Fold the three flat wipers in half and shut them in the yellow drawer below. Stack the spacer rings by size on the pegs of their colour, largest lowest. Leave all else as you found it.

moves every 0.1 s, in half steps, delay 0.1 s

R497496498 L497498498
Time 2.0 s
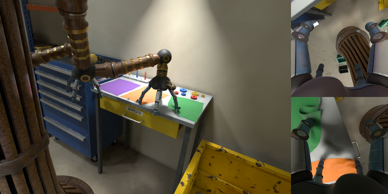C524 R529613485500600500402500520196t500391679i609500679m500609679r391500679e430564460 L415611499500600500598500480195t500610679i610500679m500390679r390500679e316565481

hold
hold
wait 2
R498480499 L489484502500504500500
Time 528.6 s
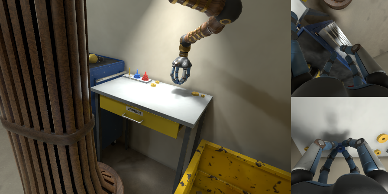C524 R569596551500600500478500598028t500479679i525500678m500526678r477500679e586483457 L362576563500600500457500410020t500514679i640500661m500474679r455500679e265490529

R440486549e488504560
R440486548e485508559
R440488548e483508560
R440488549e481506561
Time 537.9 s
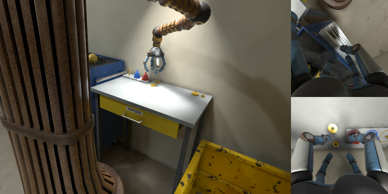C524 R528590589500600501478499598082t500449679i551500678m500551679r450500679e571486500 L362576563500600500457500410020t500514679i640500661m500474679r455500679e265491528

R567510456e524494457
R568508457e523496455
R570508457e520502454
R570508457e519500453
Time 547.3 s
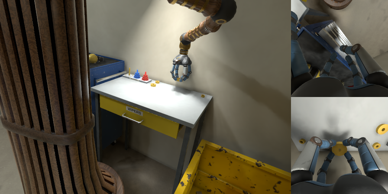C524 R571594562500600500478500597047t500472678i528500678m500538678r461500678e585483465 L362576563500600500457500410020t500514679i640500661m500474679r455500679e265490528

R431488536e487502551
R428488536e485504552
R428488536e483508551
R430488535e481506552
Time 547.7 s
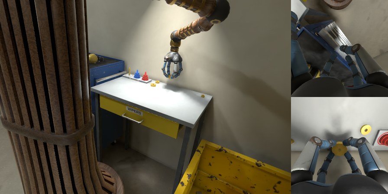C524 R555592570500600500478500597047t500472678i528500678m500538678r461500678e583483475 L362576563500600500457500410020t500514679i640500661m500474679r455500679e265491528

R430488535e480502555
R430488535e478502556
R430488535e476506555
R430488535e473508554
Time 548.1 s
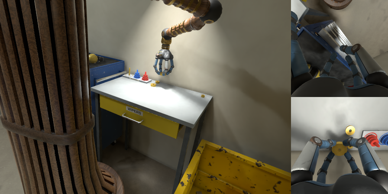C524 R542590577500600500478500597047t500472678i528500678m500538678r461500678e579484486 L362576563500600500457500410020t500514679i640500661m500474679r455500679e265491528

R430488535e471506555
R431490536e468508557
R432492538e464508559
R435494539e463506557
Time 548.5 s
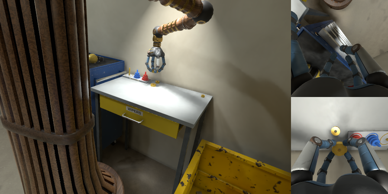C524 R524589587500600500478500597047t500472678i528500678m500538678r461500678e573485498 L362576563500600500457500410020t500514679i640500661m500474679r455500679e265490528

R435496539e461508556
R433496540e456512557
R433496540e453508559
R433498540e452506557
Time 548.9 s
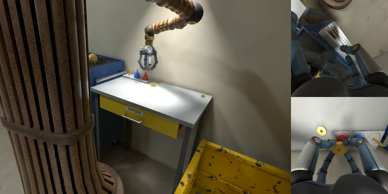C524 R510588596500600499478501597047t500472678i528500678m500538678r461500678e564486510 L362576563500600500457500410020t500514679i640500661m500474679r455500679e265490528

R434496542r514499494e450508553
R436496541e447508553
R436496541e444506552
R435498539e442510548
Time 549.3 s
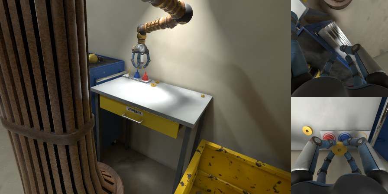C524 R495588606500600499478501597047t500472678i528500678m500538678r461499678e553488522 L362576563500600500457500410020t500514679i640500661m500474679r455500679e265490528

R435498539e440508548
R436502538e437508547
R438506537e435510543
R450506530e445510533
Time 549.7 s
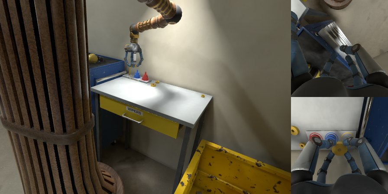C524 R480589615500600499478501597047t500472678i528500678m500538678r461499678e540489532 L362576563500600500457500410020t500514679i640500661m500474679r455500679e265490528

R465504520e460508522
R484500509
hold
hold
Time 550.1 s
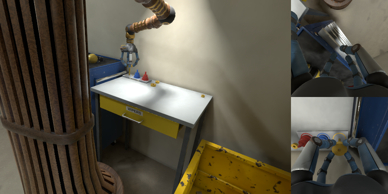C524 R474591619500600499478501597047t500472678i528500678m500538678r461499678e532490537 L362576563500600500457500410020t500514679i640500661m500474679r455500679e265490528

hold
hold
hold
hold
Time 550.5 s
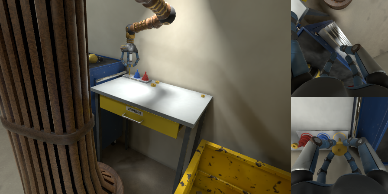C524 R474591619500600500478500597047t500472678i528500678m500538678r461499678e532490537 L362576563500600500457500410020t500514679i640500661m500474679r455500679e265490528

R503498496
hold
hold
hold
R501498497
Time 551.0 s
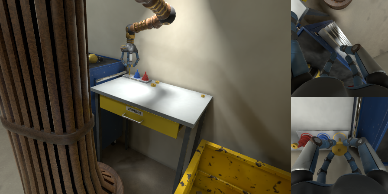C524 R474591619500600500478500597047t500472678i528500678m500538678r461499678e532490537 L362576563500600500457500410020t500514679i640500661m500474679r455500679e265490528

R502502499
R502506499
R501508497
R501508497
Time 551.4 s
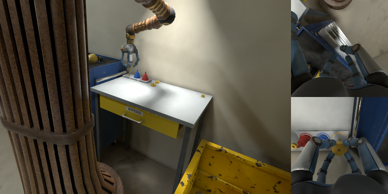C524 R474592619500600500478500597047t500472678i528500678m500538678r461499678e532491537 L362576563500600500457500410020t500514679i640500661m500474679r455500679e265490528

R501508497
R500508496
R500508496
R503508496
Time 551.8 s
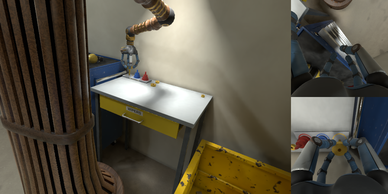C524 R474595619500600500478500597047t500472678i528500678m500538678r461499678e531493537 L362576563500600500457500410020t500514679i640500661m500474679r455500679e265490528

R503508498
R502508499
R501508497
R503506496
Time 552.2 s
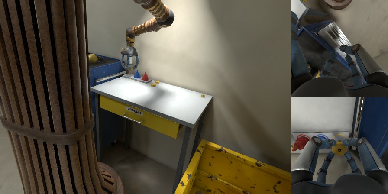C524 R474597619500600500478500597047t500472678i528500678m500538678r461499678e530494537 L362576563500600500457500410020t500514679i640500661m500474679r455500679e265490528

R503506496
R501508497
R501508497
R501508497t501509496r513500495
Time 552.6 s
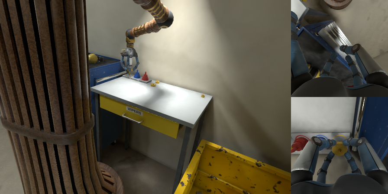C524 R474600619500600500478500597047t500472678i528500678m500538678r461499678e530496537 L362576563500600500457500410020t500514679i640500661m500474679r455500679e265490528

R503508496e491502505
R503508496e491502505
R501506497e490506503
R501508497e491508500
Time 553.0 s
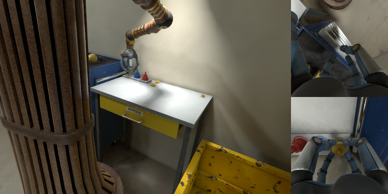C524 R474602619500600500478500597047t500472678i528500678m500538678r461500678e529496537 L362576563500600500457500410020t500514679i640500661m500474679r455500679e265491528

R501508497e489508504
R501506497e490506503
R501506497
R501506497
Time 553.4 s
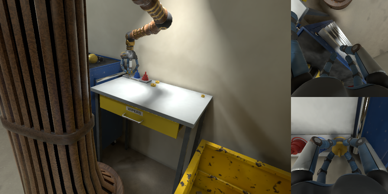C524 R474604619500600500478500597047t500472678i528500678m500538678r461500678e528498537 L362576563500600500457500410020t500514679i640500661m500474679r455500679e265491528

R501508497
R501508497
R501508497
R501508497
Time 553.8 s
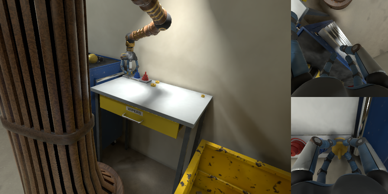C524 R474607619500600500478500597047t500472678i528500678m500538678r461500678e527499537 L362576563500600500457500410020t500514679i640500661m500474679r455500679e265491528

R500508496
R501508497
R503506496
R503504496
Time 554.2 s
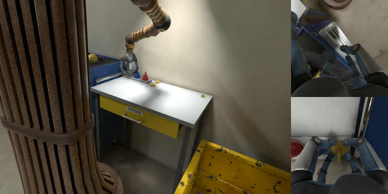C524 R474610619500600500478500597047t500472678i528500678m500538678r461500678e526501537 L362576563500600500457500410020t500514679i640500661m500474679r455500679e265490528

hold
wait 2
R501498497t501504498i494500497m499494498r506500498
Rt500499500i499500500m500499500r501500500
R501498497i501500500m500501500r499500500
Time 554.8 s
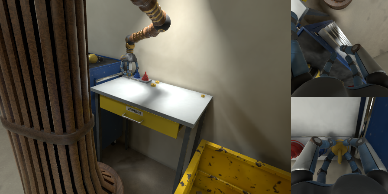C524 R474610619500600500478500597048t500471678i528500678m500539678r461500678e526501537 L362576563500600500457500410020t500514679i640500661m500474679r455500679e265491528

Rt500499500i502500500m500502500r499500500
Rt500498500i502500500m500502500r498500500
Rt500497500i503500500m500503500r498500500
Rt500488500i513500500m500509500r492500500
Rt500487500i514500500m500509500r491500500
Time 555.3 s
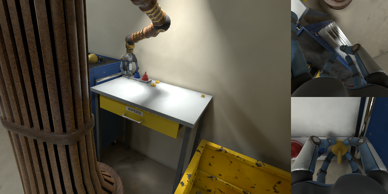C524 R474610619500600500478500597054t500468678i531500679m500541678r458499679e526501537 L362576563500600500457500410020t500514679i640500661m500474679r455500679e265491528

Ri512500500r494500500
Rm500501500r499501500
Rt500498500m500498500r502501500
Rm500496500r503500500
Rr503500500
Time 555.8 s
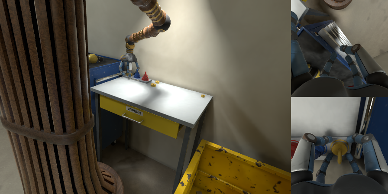C524 R474610619500600500478500597074t500455678i546500679m500548678r452500679e526501537 L362576563500600500457500410020t500514679i640500661m500474679r455500679e265491528

hold
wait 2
R501490497i499500500r501500500
R501482497t500503499i494500498m500495499r506500498
R503474498t500500501i499500500m500500501r501500500
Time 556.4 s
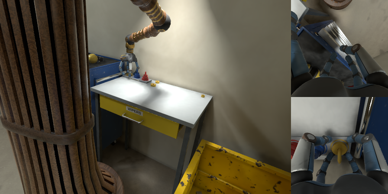C524 R474609619500600500478500597072t500454678i545500679m500546678r455500678e526501537 L362576563500600500457500410020t500514679i640500661m500474679r455500679e265491528

R502468499t500504500i494500499m500495499r505500499e503482505
R501458497t500500501i502500501m500501501r498500501e506476506
R500452496e507476505
R503452496500502500500e506478506
